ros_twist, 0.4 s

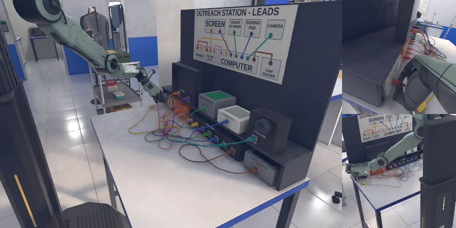R 646 339 33, 44 1 -90, 6 -100 1, 0, tips 22 44 128, 24 70 131, 8 54 76, -14 52 67. Camera 172 -937 566, 35 84 -42, 92 -39 -1

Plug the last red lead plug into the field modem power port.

twist: {linear: {x: 0.009, y: 0.001, z: -0.002}, angular: {x: 0.00, y: 0.00, z: 0.00}}
gripper: {position: 0.000}
thumb: {thumb_x: 0.000, thumb_y: 0.000, thumb_z: 0.000}
index: {index_x: 0.000, index_y: 0.000, index_z: 0.000}
middle: {middle_x: 0.000, middle_y: 0.000, middle_z: 0.000}
ring: {ring_x: 0.000, ring_y: 0.000, ring_z: 0.000}
